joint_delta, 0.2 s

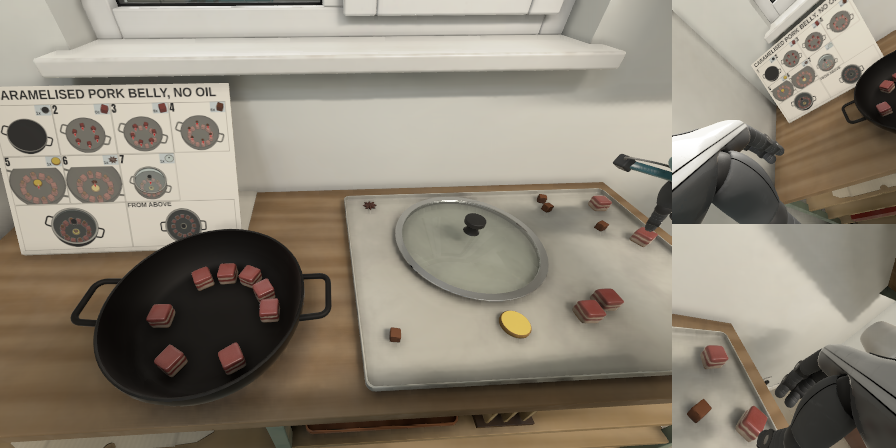R joints 134 112 -112 99 34 -80 74, 345 -755 77, 2 -21 -98, 10 -97 21, 38, tips 15 20 124, 21 74 126, 4 73 125. L joints 83 70 -12 134 90 -115 51, 410 330 264, 0 0 -100, -100 0 0, 96, tips 15 12 123, 21 -106 124, 4 -106 125. Torso joints 149. Base. Head -26 42. Camera 218 -36 437, 67 -32 -66, -43 -90 0

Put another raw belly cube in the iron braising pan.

R491482457457497550532501t500500500m500500500 E501500
